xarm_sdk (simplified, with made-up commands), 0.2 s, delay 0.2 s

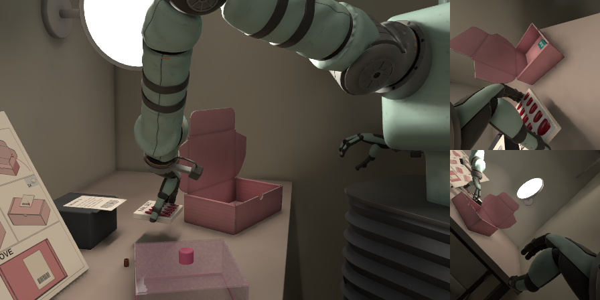R 384 -163 887, 44 43 -79, 55 56 62, 43, tips 12 11 104, 18 67 105, 4 67 105. L 366 431 847, 19 16 -97, -70 71 -2, 81, tips 13 13 102, 18 -89 104, 3 -86 105. Base. Camera -393 829 1120, 80 -58 -17, -58 -81 3
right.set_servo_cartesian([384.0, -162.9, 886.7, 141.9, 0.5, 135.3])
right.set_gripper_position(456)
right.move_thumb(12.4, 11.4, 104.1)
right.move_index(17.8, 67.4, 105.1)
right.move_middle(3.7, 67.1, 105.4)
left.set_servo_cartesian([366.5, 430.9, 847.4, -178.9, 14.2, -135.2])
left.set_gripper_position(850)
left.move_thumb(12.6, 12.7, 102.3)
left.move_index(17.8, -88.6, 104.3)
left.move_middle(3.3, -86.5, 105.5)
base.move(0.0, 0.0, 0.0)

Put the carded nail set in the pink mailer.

right.set_servo_cartesian([384.6, -162.6, 886.3, 141.8, 0.4, 135.3])
right.set_gripper_position(458)
right.move_thumb(12.4, 11.2, 104.1)
right.move_index(17.8, 68.0, 105.0)
right.move_middle(3.8, 67.7, 105.1)
left.set_servo_cartesian([366.3, 361.6, 881.2, -178.3, 13.9, -146.0])
left.set_gripper_position(766)
left.move_thumb(12.7, 0.4, 105.5)
left.move_index(17.6, -80.9, 106.3)
left.move_middle(3.2, -80.7, 106.3)
